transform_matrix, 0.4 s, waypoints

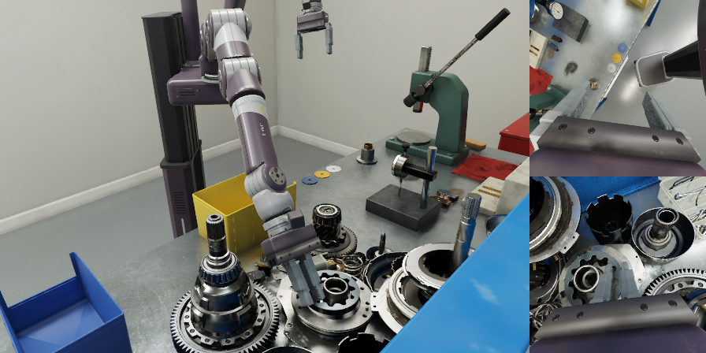R 284 -815 95, 37 -57 -73, -84 -54 0, 15. L 343 4 390, 5 -33 -94, -89 41 -19, 94. Camera 238 -1341 597, -5 89 -44, 100 4 -4
right matrix: 0.397 -0.842 0.366 0.284 -0.615 -0.540 -0.575 -0.815 0.681 0.003 -0.732 0.095; gripper: 0.015
left matrix: -0.447 -0.893 0.046 0.343 -0.851 0.409 -0.330 0.004 0.276 -0.186 -0.943 0.390; gripper: 0.094

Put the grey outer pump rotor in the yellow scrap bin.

right matrix: 0.603 -0.637 0.480 0.275 -0.504 -0.771 -0.390 -0.802 0.619 -0.007 -0.786 0.189; gripper: 0.000
left matrix: -0.447 -0.893 0.047 0.343 -0.850 0.408 -0.332 0.004 0.277 -0.188 -0.942 0.390
